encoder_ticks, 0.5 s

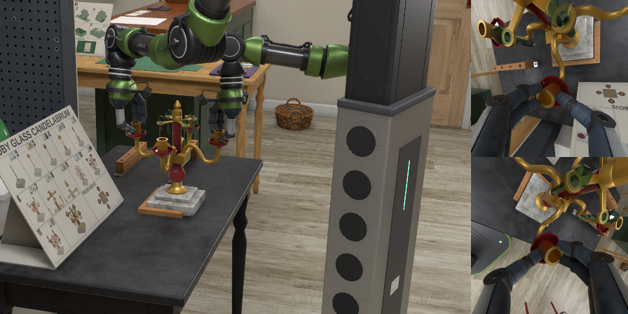R joints -32 -13 110 13 -102 65, 364 -80 963, 39 -22 -90, 76 -47 45, 20, tips 0 -18 144, 12 20 146, -12 19 146. L joints -20 26 62 -11 -96 -63, 586 5 963, 3 -44 -90, -15 89 -44, 20, tips 0 19 144, 12 -19 146, -12 -18 146. Torso joints 822. Base. Camera -648 1371 1491, 52 -79 -32, -83 -56 3
1684,1896,3303,2194,889,2793,20,0,-18,144,12,20,146,-12,19,146,1826,2344,2755,1919,951,1335,20,0,19,144,12,-19,146,-12,-18,146,822,0,0,2048

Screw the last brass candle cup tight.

1699,1966,3241,2166,1078,3578,5,0,-10,142,12,12,144,-12,14,144,1817,2445,2586,1934,1210,553,5,0,9,142,12,-10,143,-12,-14,144,822,0,0,2048
